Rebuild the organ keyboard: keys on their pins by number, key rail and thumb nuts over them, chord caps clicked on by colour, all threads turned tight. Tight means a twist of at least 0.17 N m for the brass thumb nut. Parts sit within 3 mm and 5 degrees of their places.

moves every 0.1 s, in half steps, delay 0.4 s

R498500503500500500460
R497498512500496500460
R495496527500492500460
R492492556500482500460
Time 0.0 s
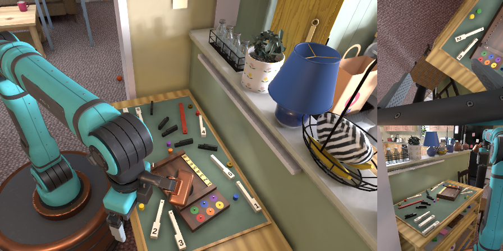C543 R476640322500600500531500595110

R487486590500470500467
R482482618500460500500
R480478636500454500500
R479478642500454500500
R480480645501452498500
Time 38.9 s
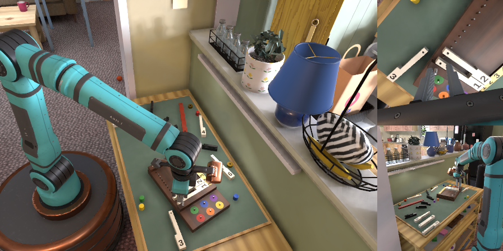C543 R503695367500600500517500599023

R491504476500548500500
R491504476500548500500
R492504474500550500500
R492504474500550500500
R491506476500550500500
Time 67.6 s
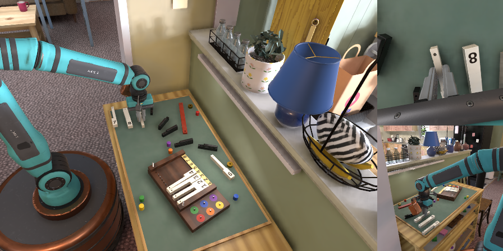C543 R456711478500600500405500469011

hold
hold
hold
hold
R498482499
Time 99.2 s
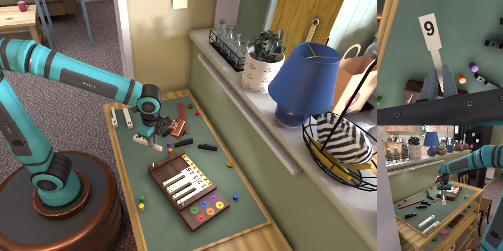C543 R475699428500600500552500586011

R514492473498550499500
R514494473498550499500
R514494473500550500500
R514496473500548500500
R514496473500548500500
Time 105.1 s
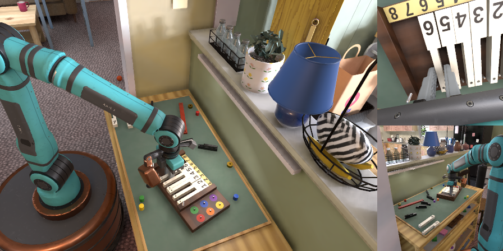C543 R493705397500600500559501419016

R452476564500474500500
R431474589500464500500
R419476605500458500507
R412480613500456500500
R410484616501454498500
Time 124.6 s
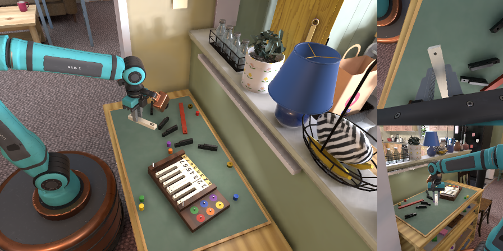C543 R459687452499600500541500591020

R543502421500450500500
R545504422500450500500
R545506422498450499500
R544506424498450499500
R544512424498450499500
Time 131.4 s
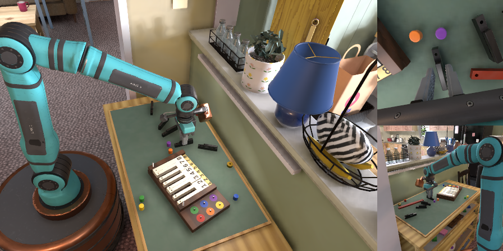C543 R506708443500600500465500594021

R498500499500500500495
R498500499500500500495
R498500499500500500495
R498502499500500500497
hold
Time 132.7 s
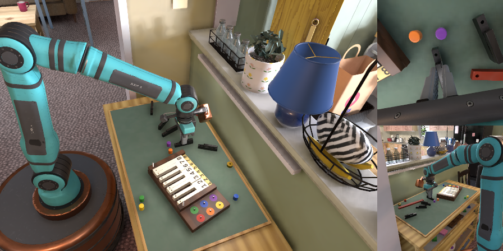C543 R506708443500600500465500594009

R475464438500490500500
R465460408500486500500
R457460387500482500500
R453468373498478499500
R450476367498476499500
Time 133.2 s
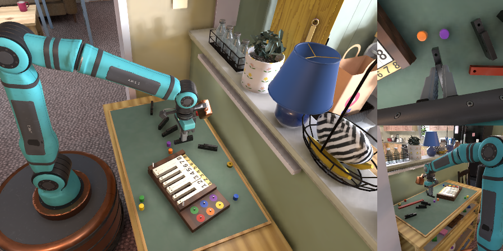C543 R505701440500600500462500593009

R452488372498478499500
R457500382500480500500
R466512406499484502500
R474522431499488502500
R485524460
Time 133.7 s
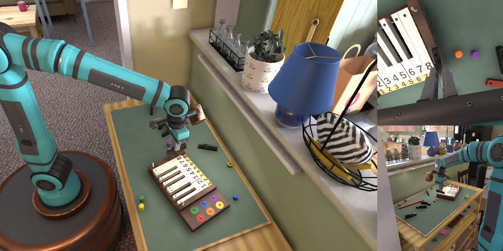C543 R496693416500600500450500586009

R493518481
R498510496
hold
R499504502498500499500
R497502501
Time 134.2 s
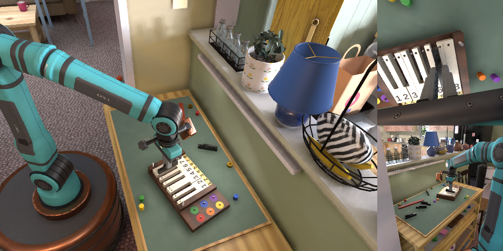C543 R491696399500600501442499581009

hold
hold
R498504499
R498508499500498500500
R498512499
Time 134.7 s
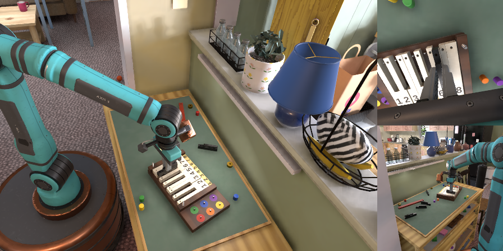C543 R490697399500600500442500581009

R500514500
R500514500
R500514500
R499516502
R499518502
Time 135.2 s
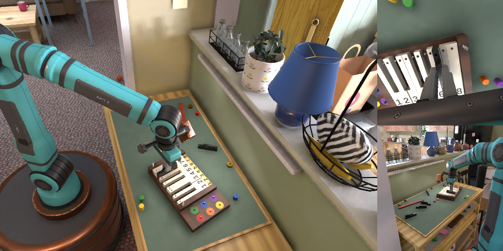C543 R490698399500600500441500581009

R497520501
R498516499
R497510501
hold
hold
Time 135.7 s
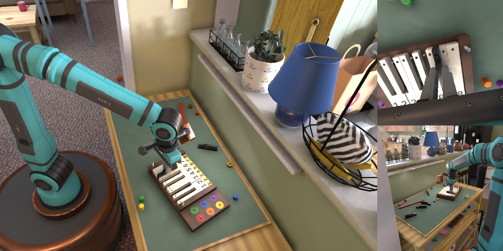C543 R491701399500600500441500581009

R497502501500500500507
hold
hold
hold
R500490500
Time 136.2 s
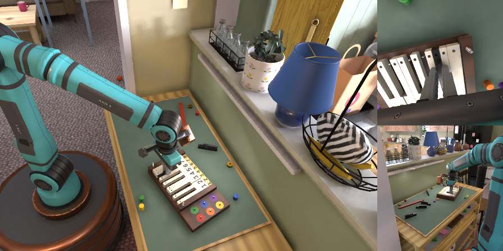C543 R491703399500600500441500581011

R499478502
R499470513
R499470532
R499472567500498500500
R499472602500496500505
R499476628500494500500
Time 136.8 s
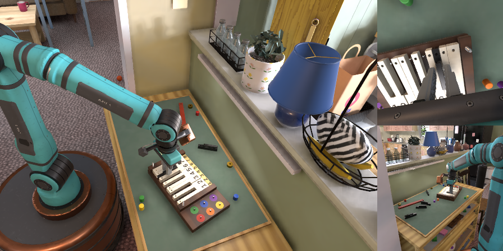C543 R490700399500600500441500581016

R498482642
R498492646502494501500
R498500646
R498510646503494499500
R499518644501494498500
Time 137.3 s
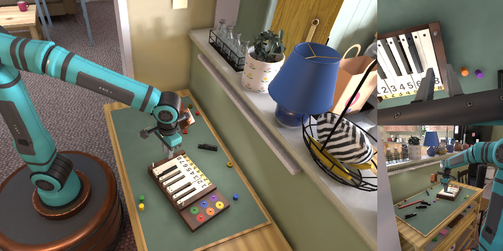C543 R490694419500600499439501579021

R498530637
R499538621502496501500
R496540587
R497534552
R496522521
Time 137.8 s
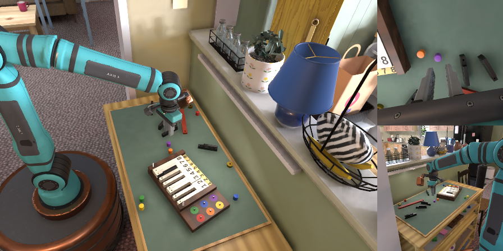C543 R490696449500600499436501577021

hold
hold
hold
R500508500501498498500
R500516500
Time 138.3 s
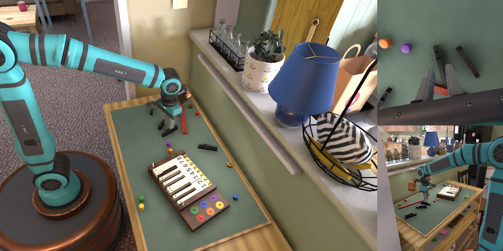C543 R489702461499600500435500576021

R499526502500496500500
R497532501
R497530501
R498524499
hold
R498506499
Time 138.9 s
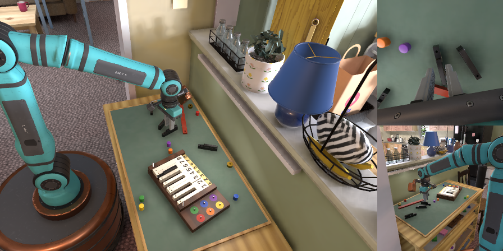C543 R490704461500600500434500575021

hold
R497502501501500498495
hold
R497500501500500500495
hold
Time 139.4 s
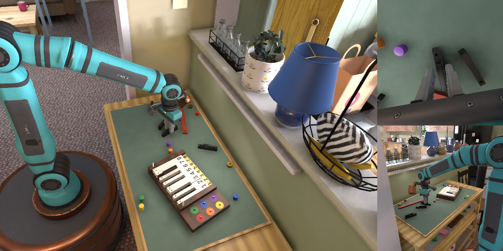C543 R490708461499600500434500575021

R500500500500500500497
hold
R498500499500500500497
hold
hold
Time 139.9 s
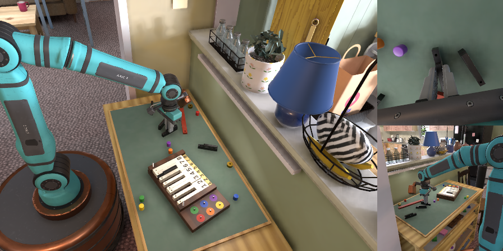C543 R490708461499600500434500575010

hold
R498482499
R498464499
R499454490
R500460474
R500460442500502500500
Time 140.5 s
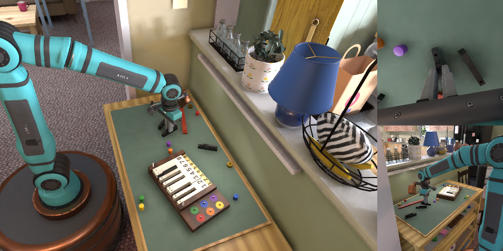C543 R490708461499600500434499575009

R504456409500504500500
R505456381498506499500
R505462365498506499500
R505470358498506499500
R506476356500506500500
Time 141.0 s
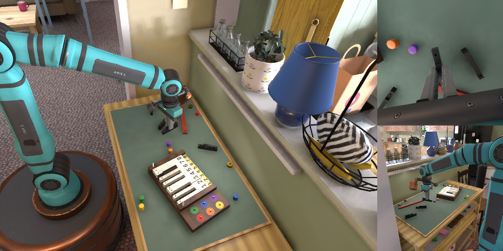C543 R490699453499600500434499575009

R507484354500506500500
R507492354500506500500
R505500353497506501500
R505508358497506501500
R504520378
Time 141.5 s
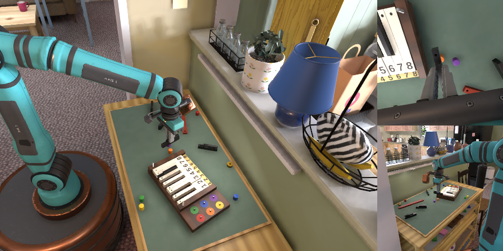C543 R492692425500600501438499578009

R504528404497504501500
R500530442
R501526472
hold
hold
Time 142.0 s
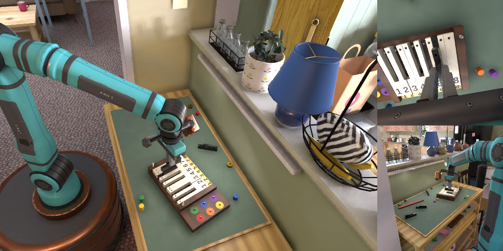C543 R494694397499600501441499581009

hold
R497502501
hold
hold
R498504499
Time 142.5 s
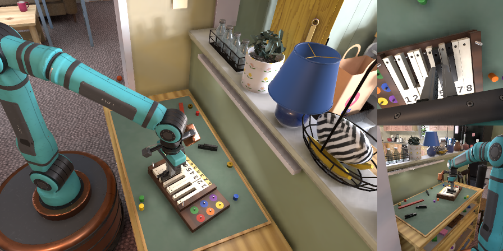C543 R494697394499600500441500581009

R498508499
R498512499
R498514499
R498514499
R500514500
R499516502
R499518502
